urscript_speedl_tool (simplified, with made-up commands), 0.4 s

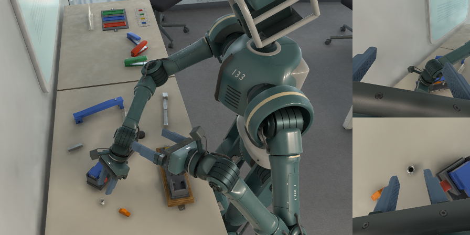R -247 982 688, -39 86 -31, -63 0 78, 42. L -61 638 590, -81 7 59, 57 38 73, 110. Base. Camera 1860, 0 69 73, 100 0 0

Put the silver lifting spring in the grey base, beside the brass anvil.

right: speedl(in_tool([0.024, -0.003, 0.063, 0.05, 0.02, -0.08]), a=5)
right: rq_move(159)
left: speedl(in_tool([0.000, 0.000, 0.000, 0.00, 0.00, 0.00]), a=5)
left: rq_move(0)
set_base([0.000, 0.000, 0.000])
